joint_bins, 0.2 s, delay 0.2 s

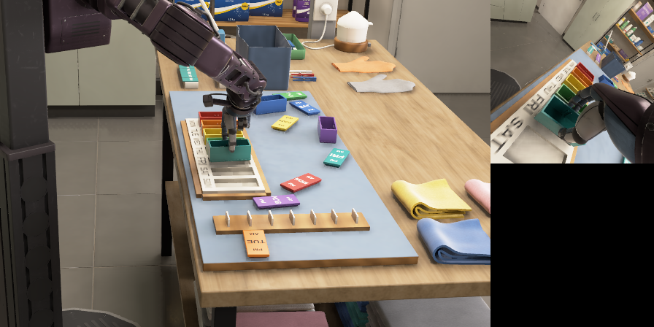R joints 90 103 -126 123 105 -35 -60, 273 -306 82, 0 0 -100, 49 87 0, 35, tips 12 14 104, 20 62 106, 5 62 105, -9 36 47, -18 35 43. Torso joints 743. Base. Camera -761 -1602 773, 58 70 -41, 78 -62 5

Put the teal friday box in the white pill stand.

128 127 128 128 128 128 128 64 128 128 128 128 128 128 128 128 128 128 128 128 128 128 128 128 128 128 128
